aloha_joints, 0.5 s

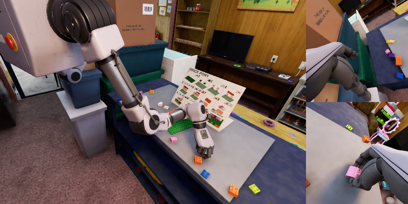R joints 8 22 67 -11 -95 120, 354 -553 29, 0 0 -100, -58 -81 0, 27, tips 15 24 124, 22 66 125, 5 66 125, -11 40 66, -27 38 59. L joints 20 2 131 2 -114 1, 470 275 352, 0 0 -100, -100 0 0, 96, tips 15 12 123, 26 -105 124, 5 -106 125, -16 -106 122, -40 -102 103. Torso joints 700. Base. Camera -233 -596 642, 72 45 -53, 56 -83 5
[0.357, 0.026, 2.280, 0.028, -1.991, 0.019, 1.00, 0.015, 0.012, 0.123, 0.026, -0.105, 0.124, 0.005, -0.106, 0.125, -0.016, -0.106, 0.122, -0.040, -0.102, 0.103, 0.139, 0.378, 1.167, -0.185, -1.651, 2.093, 0.28, 0.015, 0.024, 0.124, 0.022, 0.066, 0.125, 0.005, 0.066, 0.125, -0.011, 0.040, 0.066, -0.027, 0.038, 0.059, 0.700, 0.000, 0.000, 0.000]

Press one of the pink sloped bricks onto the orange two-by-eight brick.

[0.357, 0.026, 2.280, 0.028, -1.991, 0.019, 1.00, 0.015, 0.012, 0.123, 0.026, -0.105, 0.124, 0.005, -0.106, 0.125, -0.016, -0.106, 0.122, -0.040, -0.102, 0.103, 0.139, 0.378, 1.166, -0.185, -1.651, 2.093, 0.11, 0.019, 0.061, 0.110, 0.020, 0.047, 0.119, 0.005, 0.048, 0.117, -0.011, 0.040, 0.060, -0.027, 0.038, 0.054, 0.700, 0.000, 0.000, 0.000]
